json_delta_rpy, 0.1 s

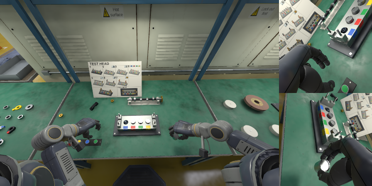R 306 -217 105, 0 0 -100, 54 84 0, 23, tips 15 29 123, 24 67 125, 6 67 125, -10 42 56, -22 42 51. L 329 249 128, 0 0 -100, -88 47 0, 36, tips 15 -21 124, 23 -72 125, 7 -72 125, -10 -40 66, -21 -39 60. Base. Camera 109 -3 710, 66 -1 -75, -2 -100 0

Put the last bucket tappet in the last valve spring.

{"right": {"position": {"x": 7.1, "y": 20.5, "z": 5.3}, "rotation": {"roll": -0.1, "pitch": 0.0, "yaw": -3.2}, "grip": 0.08}, "left": {"position": {"x": -2.6, "y": 4.7, "z": -6.4}, "rotation": {"roll": 0.0, "pitch": -0.1, "yaw": -1.0}}}
